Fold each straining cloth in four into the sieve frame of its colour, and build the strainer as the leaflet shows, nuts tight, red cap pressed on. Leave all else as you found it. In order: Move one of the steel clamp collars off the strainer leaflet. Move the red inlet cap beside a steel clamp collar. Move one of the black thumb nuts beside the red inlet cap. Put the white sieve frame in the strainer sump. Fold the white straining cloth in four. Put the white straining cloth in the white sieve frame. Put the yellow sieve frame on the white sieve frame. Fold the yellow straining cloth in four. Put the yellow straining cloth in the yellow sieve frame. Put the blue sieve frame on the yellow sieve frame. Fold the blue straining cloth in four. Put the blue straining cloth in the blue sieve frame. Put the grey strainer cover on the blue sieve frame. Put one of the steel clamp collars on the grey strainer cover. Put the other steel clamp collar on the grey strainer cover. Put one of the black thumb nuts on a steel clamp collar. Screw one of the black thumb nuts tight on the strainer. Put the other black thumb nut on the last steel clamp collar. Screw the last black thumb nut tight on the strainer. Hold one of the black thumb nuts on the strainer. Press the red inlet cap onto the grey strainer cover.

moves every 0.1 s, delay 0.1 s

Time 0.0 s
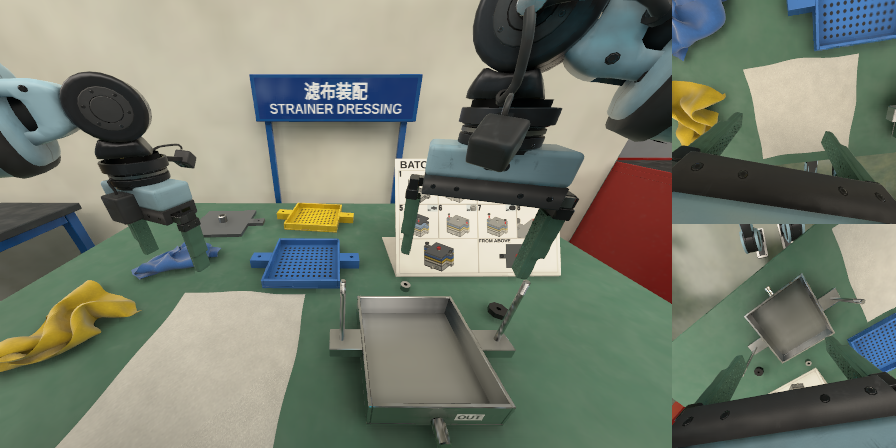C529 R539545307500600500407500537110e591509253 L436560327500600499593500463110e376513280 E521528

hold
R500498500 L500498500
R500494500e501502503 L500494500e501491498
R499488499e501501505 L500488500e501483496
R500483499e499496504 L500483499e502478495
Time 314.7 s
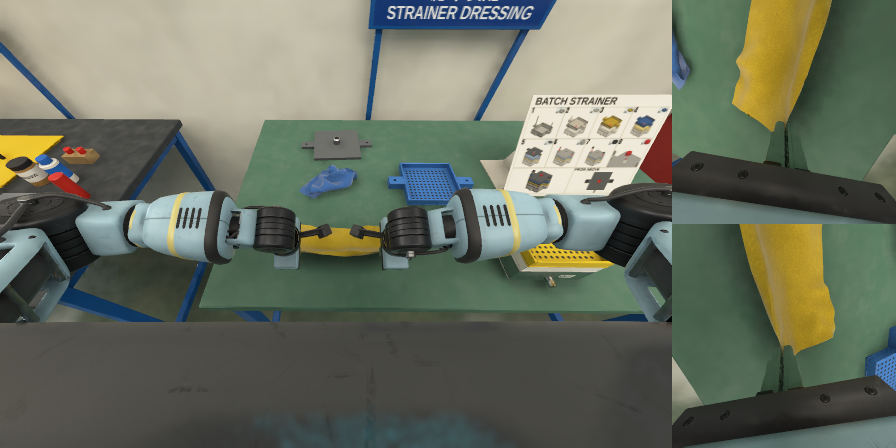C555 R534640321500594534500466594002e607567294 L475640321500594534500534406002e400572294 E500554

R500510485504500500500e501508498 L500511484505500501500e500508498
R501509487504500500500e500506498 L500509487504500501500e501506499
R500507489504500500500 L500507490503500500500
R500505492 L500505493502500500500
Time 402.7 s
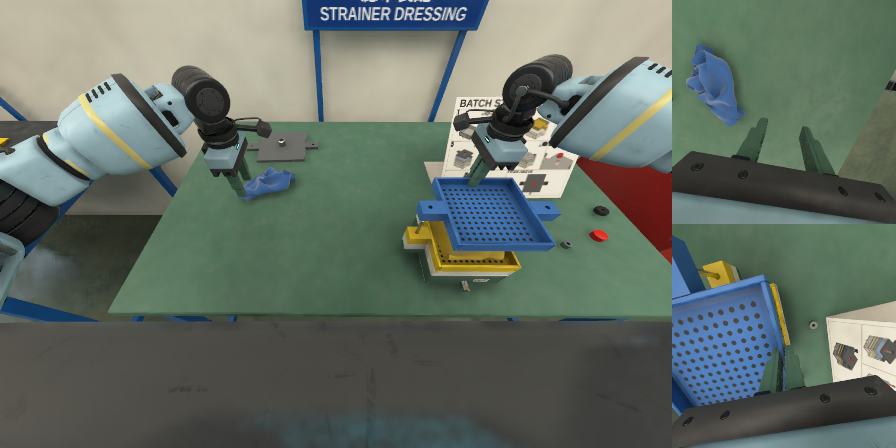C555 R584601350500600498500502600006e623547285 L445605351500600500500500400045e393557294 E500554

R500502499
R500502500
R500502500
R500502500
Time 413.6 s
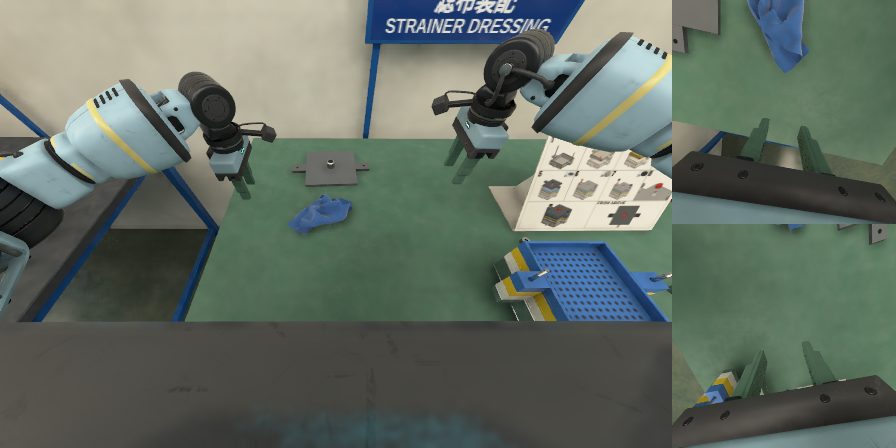C555 R567595351496600499500501600050e616547291 L449608349500600500500500400040e394559294 E500554

R472519512500500506500 L515513492
R470519512501500506500 L515514492
R470519511501500506500 L516513492
R471520511500500506500 L516514492
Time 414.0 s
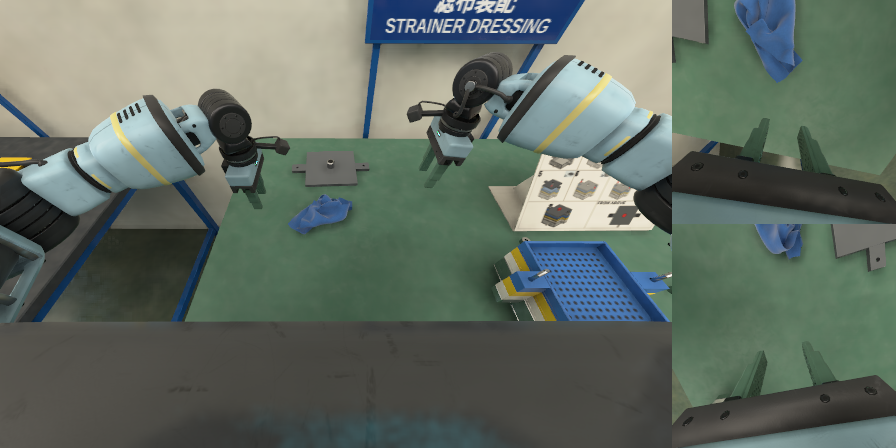C555 R555602355488599500500500600050e611550294 L455613346500600500500500400040e396562295 E500554

R472522512500500506500 L516514493
R472522512501500506500 L516514494
R473523511501499506500 L516514494
R474524510500499506500 L516515495
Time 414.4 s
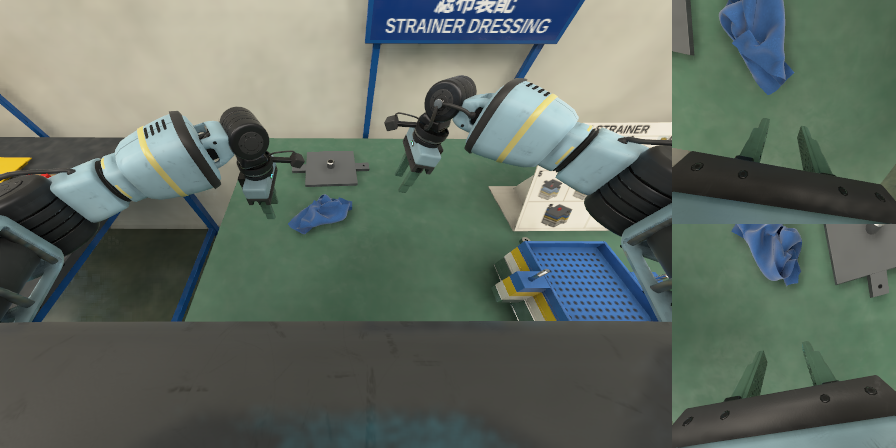C555 R543611360479598500500500600050e602556299 L462619343500600500500500400040e399565296 E500554

R475525510500500506500 L516515495
R475525510501501506500 L515516496
R475526510501500506500 L516515496
R476526510500500506500 L516516496
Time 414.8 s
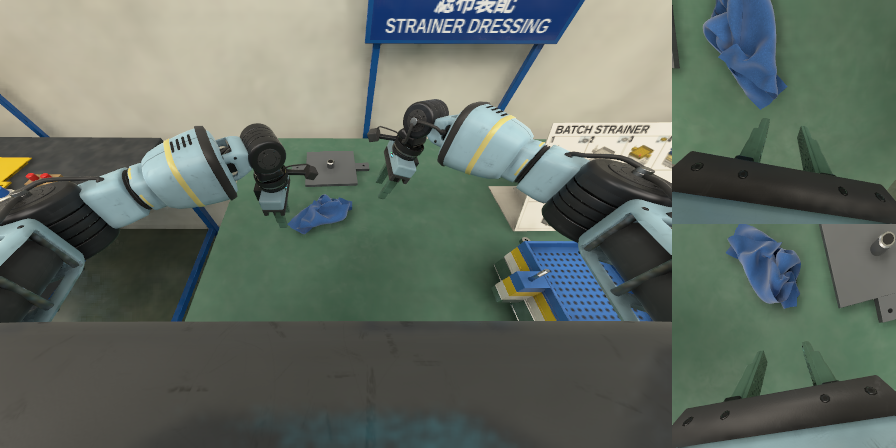C555 R531624365470595500500500600050e591565302 L469627340500600500500500400040e405570298 E500554

R477525509500500505500 L515516497
R479522508501500505500 L513513498e509504503
R483518506501500504500 L511510497e508502502
R489513504500500503500 L507507498
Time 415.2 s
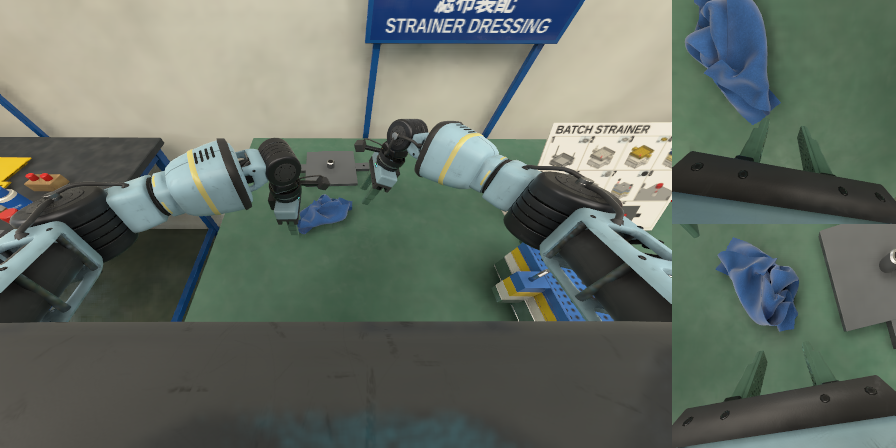C555 R522634368463593499500500600050e581571303 L475632339500600500500500400040e410572299 E500554

R493507504 L505505499
R497505501
hold
R500499500
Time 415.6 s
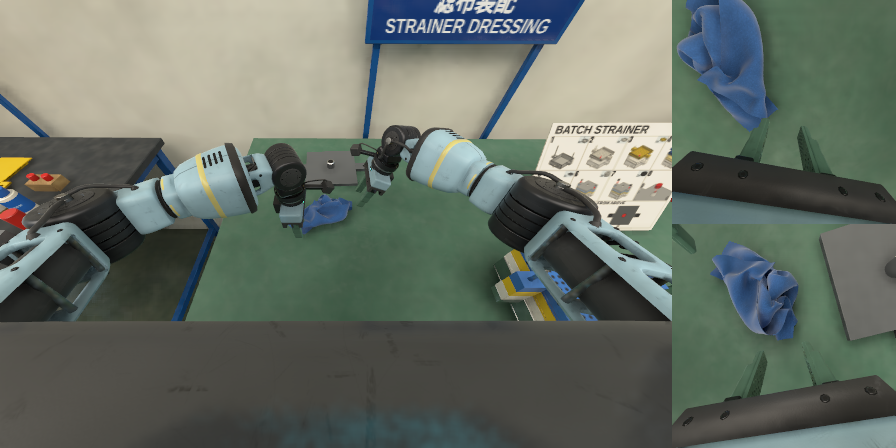C555 R520636369461592500500500600050e578572303 L476634339500600500500500400040e411573299 E500554

hold
R500500500500500500474 L500500500500500500493
L500500500500498500500
R499501501501498499500 L500500500500495500493
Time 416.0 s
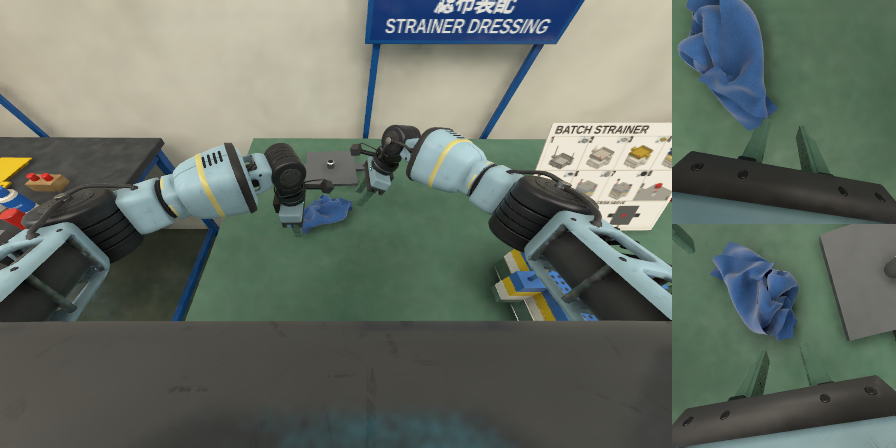C555 R520636369461592500500500600029e578572303 L476634339500600500501500400033e411573299 E500554

R499501501501497499500 L501501500500491500493
R499500501501496498500 L501501500500488500494
R500500501501495497500 L501501501500485500500
R500500501502494497500 L501501501500483500500
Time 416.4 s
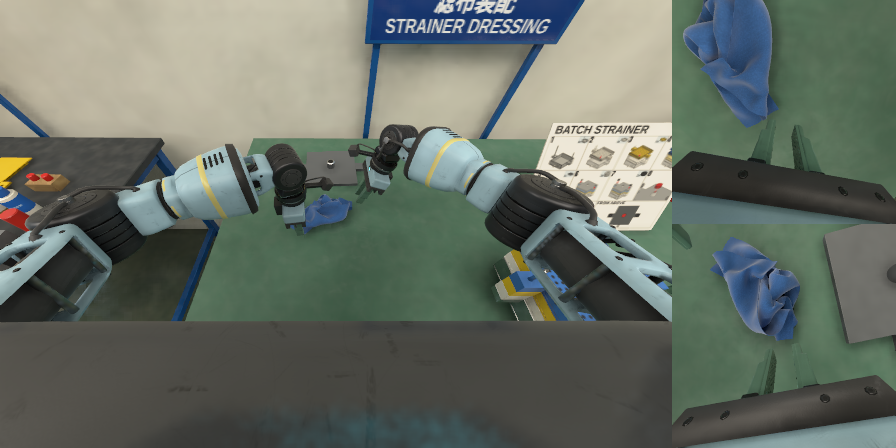C555 R520636370464593499493499600024e576571304 L477634339500600500519500402024e411574299 E500554

R499501501502494497500 L501501501500483500500
R499501501502494497500 L502501501500483499500
R499501501502494497500 L502501501500483499500
R499500502502494497500 L501501501499483500500
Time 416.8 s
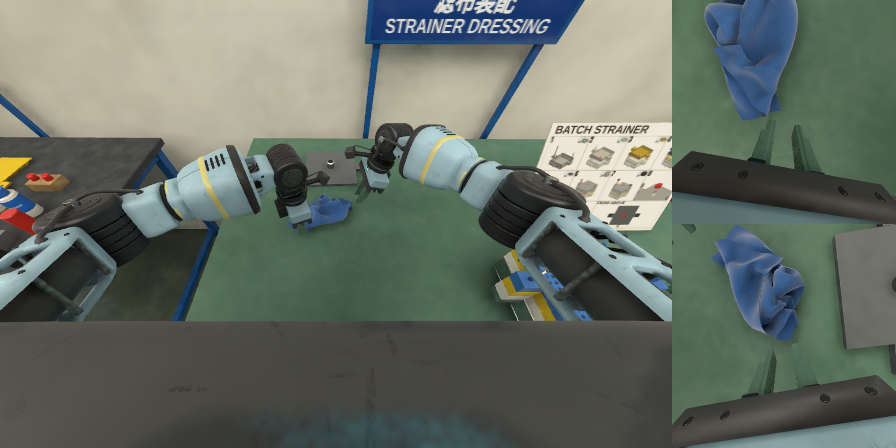C555 R519637370469595499484496599024e573570305 L477635339500600500544500410024e412576298 E500554

R499500502502494497500 L501501501499483500500
R500501501502494497500 L501502501500483500500
R499501501501494497500 L501502500500483500500e501500501
R499501501501495497500 L501501501500483500500
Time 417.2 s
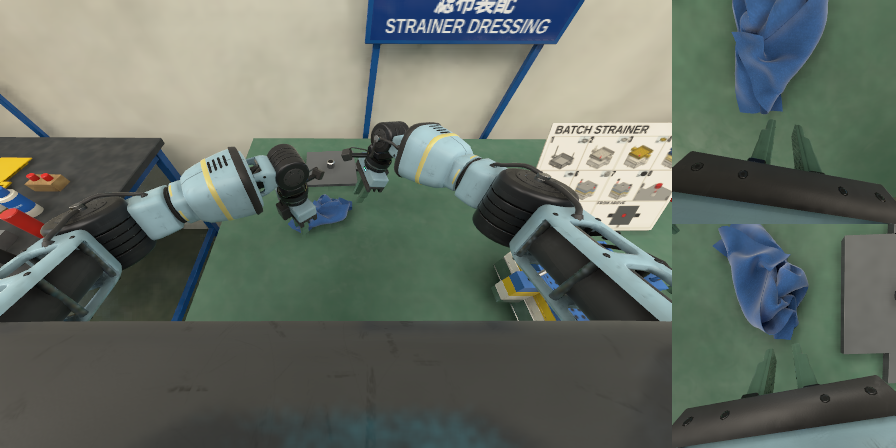C555 R519637371472596499476495597024e571570305 L478635340500600500563500422024e413577298 E500554

R499501501502495496500 L501501501500483500500
R500500501502494496500 L502501500500483500500
R499500502502494497500 L501501501500483500500
R499501502502494497500 L501501502500483500500
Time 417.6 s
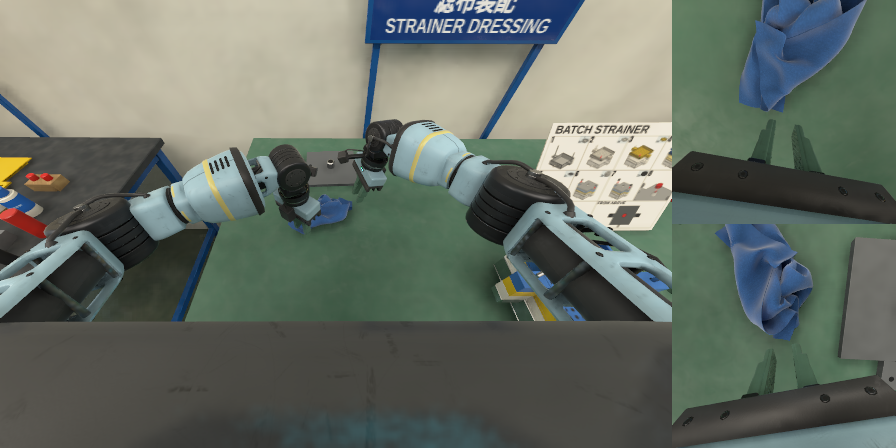C555 R519637371478598499466493594024e566568305 L478636340500600500583500444024e414578298 E500554

R499501501502494497500 L501502501500483500500
R499501501502494497500 L501502501500483500500
R499501501501495497500 L501503501500483500500
R499502501501496496500 L501503501500483500500
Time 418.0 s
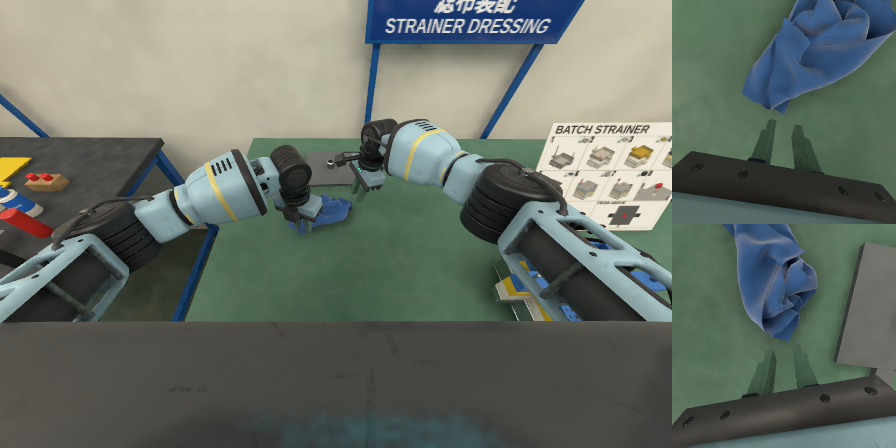C555 R518637372482598500458493591024e563568306 L479637341500600500594500467024e415580297 E500554

R498504501501496495500 L500504501500483500500
R497505501501497495500 L500504502500483500500
R497505501501499494500 L500504502500483499500
R497506500500500494500 L500504502500483499500e501502499
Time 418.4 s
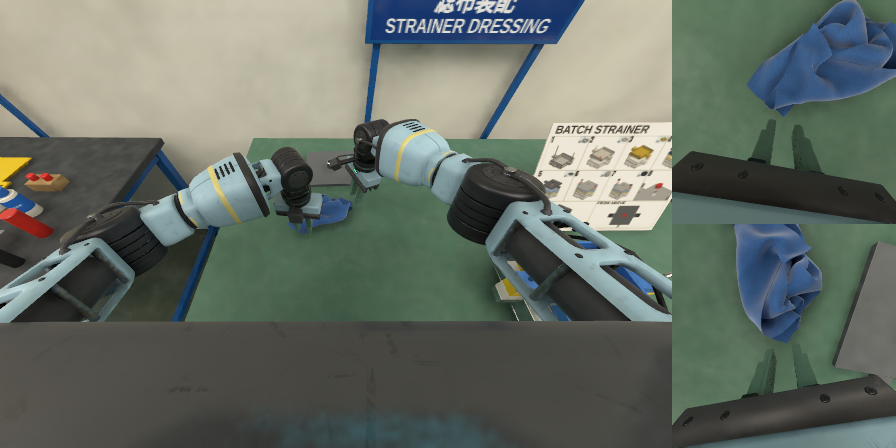C555 R517639372490600500454495589024e557567305 L479638341500600500600500493024e416583297 E500554

R497507500500500494500 L500505502500483500500e502501500
R497508500500500494500 L500505502500483500500
R497508499500500495500 L500506502500483500500
R496507499 L500506503500485500500
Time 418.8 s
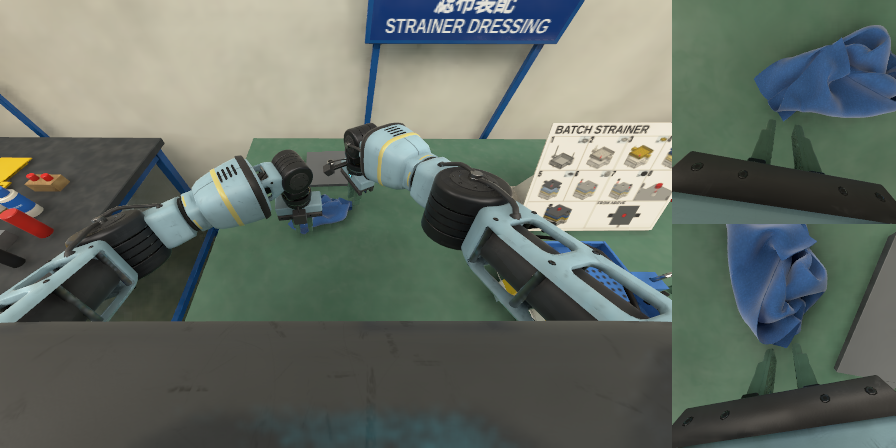C555 R516643372498600500454499589024e545568303 L479641342500600500598500519024e417584296 E500554

R498506499 L500508503500490500500
R498505498e484502495 L500510502500495500500
R499504499500500499500e487501496 L500508502
R498502499e495501498 L500506502
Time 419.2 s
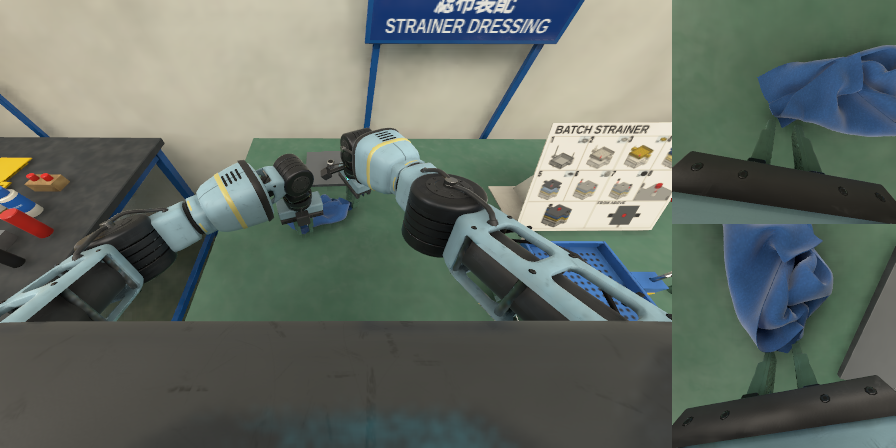C555 R515645372499600500453500589024e538569301 L479644343500600500596500528024e418586296 E500554

L500503501
hold
hold
hold
hold
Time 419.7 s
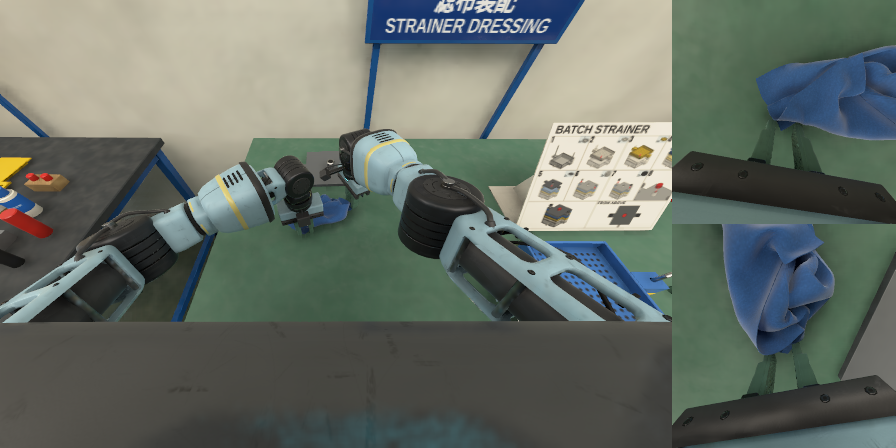C555 R515645371500600500454500589024e538569301 L479645343500600500596500528024e418586296 E500554

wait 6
Re494499498
Re488499497
hold
Re490500497
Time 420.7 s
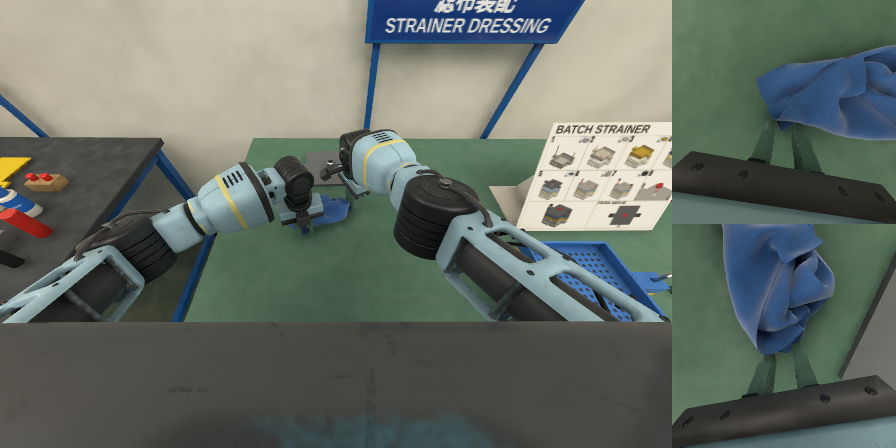C555 R515645371500600500454500589024e535568300 L479645343500600500596500528024e418586295 E500554

Re492500498
Re497501500
Re500500501
hold
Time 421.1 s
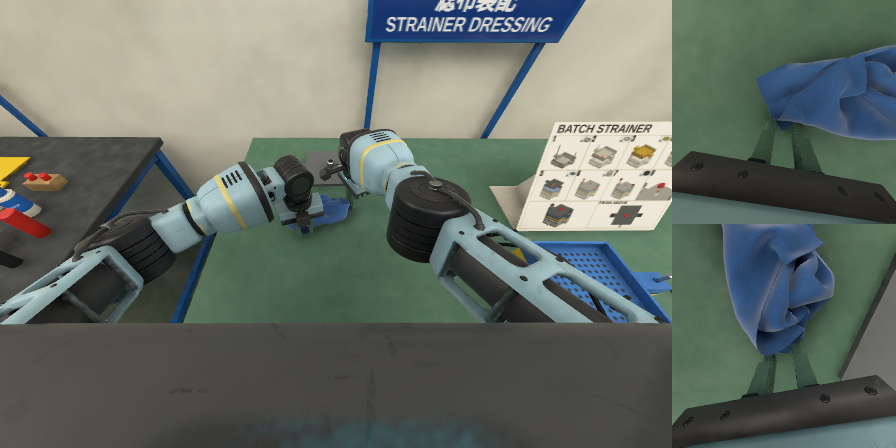C555 R515644371500600500454500589024e533568299 L479644343500600500596500528024e418586295 E500554

R500501500
hold
hold
R501498501
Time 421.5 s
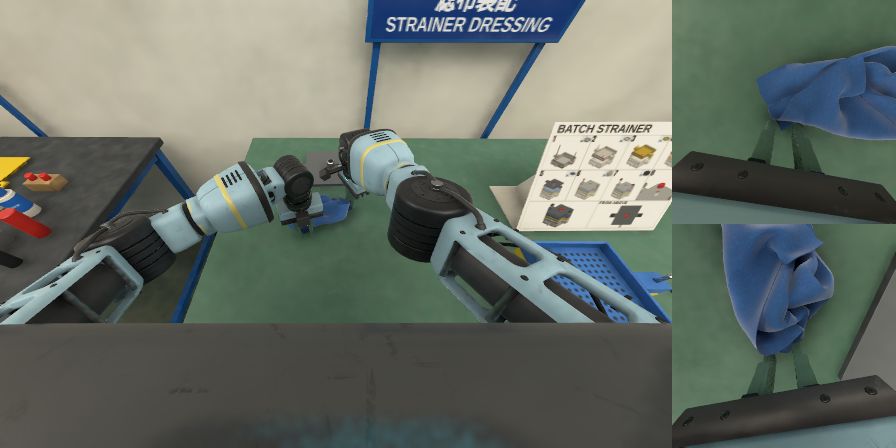C555 R515644371500600500454500589024e534568299 L479644343500600500596500528024e418586295 E500554

R502496501
hold
R500499500
hold
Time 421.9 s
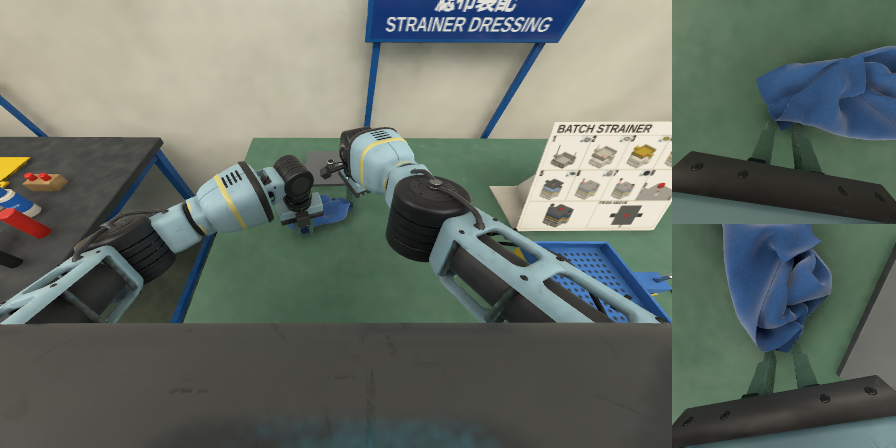C555 R515643371500600500454500589024e533567299 L479644343500600500596500528024e418586295 E500554

hold
R501500500 L501500500
B501500501
R501500500499500500500 L501500499 B501500502
